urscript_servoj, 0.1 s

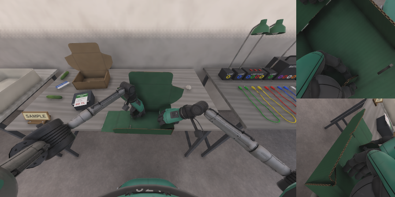R joints 19 43 -36 109 66 -61 -62, 418 -115 845, 29 -1 -96, -2 100 -2, 58, tips 15 11 125, 20 84 126, 4 82 126, -12 82 122, -28 84 109. L joints 49 20 -56 73 54 -82 -53, 498 97 819, 6 45 -89, 2 89 45, 20, tips 23 -44 123, 24 -60 123, 8 -98 126, -12 -107 122, -28 -103 103. Torso joints 319. Base. Head 0 43. Camera 103 0 1377, 69 0 -72, 0 -100 0
servoj([0.3378, 0.7539, -0.6300, 1.9062, 1.1435, -1.0654, -1.0901]) # right
rq_move(102) # right
set_thumb([0.015, 0.011, 0.125]) # right
set_index([0.020, 0.084, 0.126]) # right
set_middle([0.004, 0.082, 0.126]) # right
set_ring([-0.012, 0.082, 0.122]) # right
set_little([-0.028, 0.084, 0.109]) # right
servoj([0.8623, 0.3529, -0.9843, 1.2770, 0.9411, -1.4316, -0.9267]) # left
rq_move(202) # left
set_thumb([0.023, -0.044, 0.123]) # left
set_index([0.024, -0.060, 0.123]) # left
set_middle([0.008, -0.098, 0.126]) # left
set_ring([-0.012, -0.107, 0.122]) # left
set_little([-0.028, -0.103, 0.103]) # left
set_torso([0.319])
set_base([0.000, 0.000, 0.0000])
set_head([-0.0005, 0.7504])

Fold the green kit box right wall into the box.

servoj([0.3512, 0.7329, -0.6500, 1.8821, 1.1146, -1.0680, -1.0873]) # right
rq_move(105) # right
set_thumb([0.015, 0.014, 0.125]) # right
set_index([0.021, 0.089, 0.126]) # right
set_middle([0.004, 0.080, 0.126]) # right
set_ring([-0.012, 0.081, 0.122]) # right
set_little([-0.028, 0.083, 0.109]) # right
servoj([0.8751, 0.3245, -1.0208, 1.2213, 0.9117, -1.4511, -0.9322]) # left
rq_move(241) # left
set_thumb([0.022, -0.073, 0.106]) # left
set_index([0.021, -0.042, 0.115]) # left
set_middle([0.011, -0.107, 0.126]) # left
set_base([0.000, 0.000, -0.0003])
